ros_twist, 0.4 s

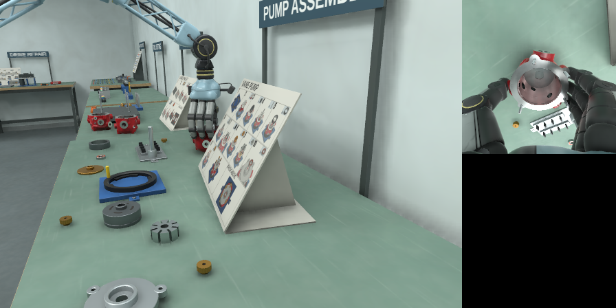R 867 59 80, 1 0 -100, -65 -76 0, 106, tips 0 -69 176, 30 57 178, 0 60 178, -30 61 178. Base. Camera 437 -1064 338, 40 87 -28, 90 -42 -2

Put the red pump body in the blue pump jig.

twist: {linear: {x: 0.000, y: -0.001, z: 0.059}, angular: {x: 0.00, y: 0.00, z: 0.00}}
gripper: {position: 0.091}
thumb: {thumb_x: 0.000, thumb_y: 0.000, thumb_z: 0.000}
index: {index_x: 0.000, index_y: 0.000, index_z: 0.000}
middle: {middle_x: 0.000, middle_y: 0.000, middle_z: 0.000}
ring: {ring_x: 0.000, ring_y: 0.000, ring_z: 0.000}
cmd_vel: {linear: {x: 0.000, y: 0.000}, angular: {z: 0.000}}
